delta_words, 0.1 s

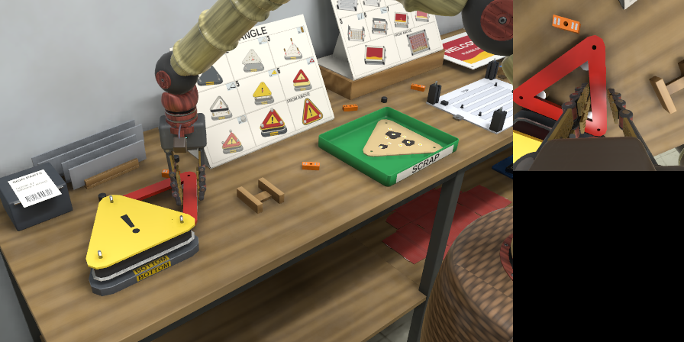R -153 672 934, 1 100 0, 99 -1 10, 34. Base. Camera 709, -1 55 83, 100 1 0

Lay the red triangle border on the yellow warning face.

R right 0 close 19 B500500500
